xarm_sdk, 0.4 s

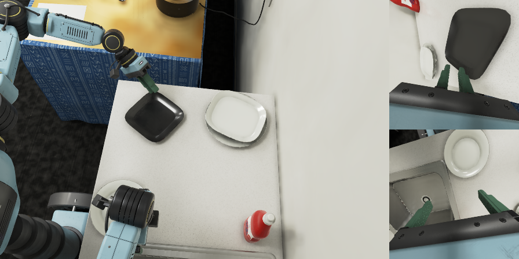R 421 19 1121, 0 0 -100, 0 100 0, 110. L 378 507 995, 64 -39 -66, -57 34 -75, 21. Camera 505 -106 1924, 3 45 -89, 99 7 7
right.set_servo_cartesian([421.4, 18.5, 1120.7, 179.9, 0.1, 180.0])
right.set_gripper_position(850)
left.set_servo_cartesian([378.3, 507.4, 995.0, -131.6, 0.0, -121.2])
left.set_gripper_position(163)

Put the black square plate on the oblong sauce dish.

right.set_servo_cartesian([421.4, 18.2, 1119.7, 180.0, 0.0, 180.0])
left.set_servo_cartesian([300.7, 507.2, 973.3, -131.9, -0.1, -124.6])
